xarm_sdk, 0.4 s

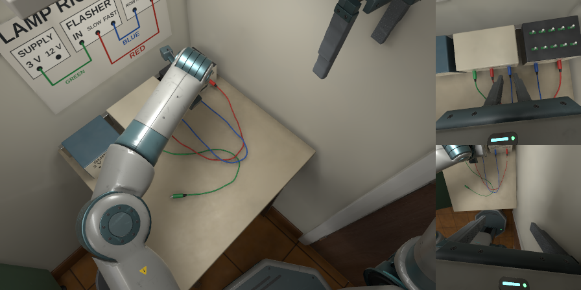R 459 -249 440, 0 0 -100, 0 -100 0, 127. L 740 -30 85, 32 8 -95, 22 -97 0, 29. Base. Camera 285 141 813, 37 -25 -90, -56 -83 1
right.set_servo_cartesian([458.9, -249.2, 439.6, 179.9, 0.1, 0.2])
right.set_gripper_position(846)
left.set_servo_cartesian([740.4, -30.3, 85.5, -179.7, -19.0, 12.8])
left.set_gripper_position(196)
base.move(0.0, 0.0, 0.0)

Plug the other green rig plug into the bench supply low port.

right.set_servo_cartesian([458.2, -249.9, 439.7, 179.9, 0.0, 0.0])
right.set_gripper_position(850)
left.set_servo_cartesian([641.1, 15.5, 92.7, -179.8, -19.2, 35.1])
base.move(0.1, 0.0, 0.0)
